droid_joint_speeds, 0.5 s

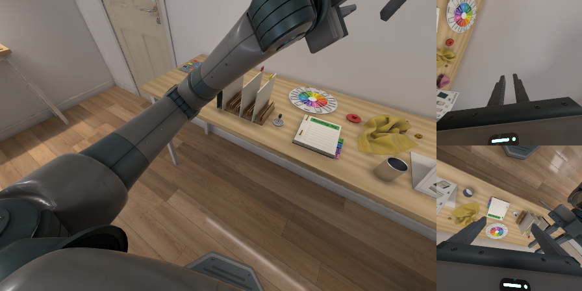R joints 123 41 -75 98 -68 104 -116, 555 -199 435, 27 18 -94, -3 98 18, 128. L joints 75 7 -45 122 16 -89 0, 658 -83 438, 89 -46 -6, 36 61 70, 22. Torso joints 589. Base. Head 19 49. Camera 129 24 511, 62 21 -76, 32 -95 0

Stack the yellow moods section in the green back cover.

[0.00, 0.00, 0.00, 0.00, 0.00, 0.00, 0.00, 0.00, -0.54, 0.13, 0.16, 0.31, -0.26, 0.13, 0.32, 0.83, 0.000, 0.000, 0.000, 0.000, 0.00, 0.00]
